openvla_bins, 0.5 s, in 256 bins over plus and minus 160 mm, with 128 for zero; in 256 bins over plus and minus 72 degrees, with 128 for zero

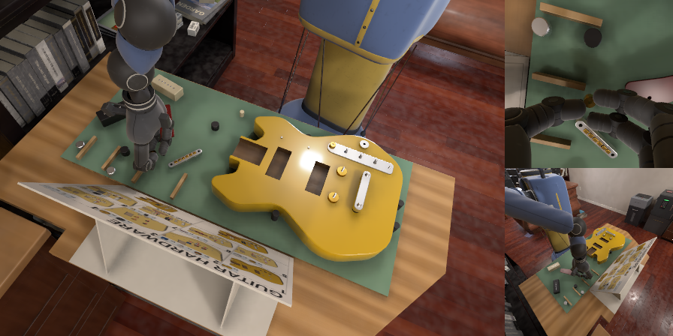R -228 -32 803, -8 52 85, 21 -82 53, 4, tips 0 -15 159, 15 14 161, -15 9 159. Base. Camera 716, 8 -52 -85

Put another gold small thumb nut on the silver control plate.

131 119 114 128 128 128 0 128 128 128 128 128 128 128 128 128 128 128 128
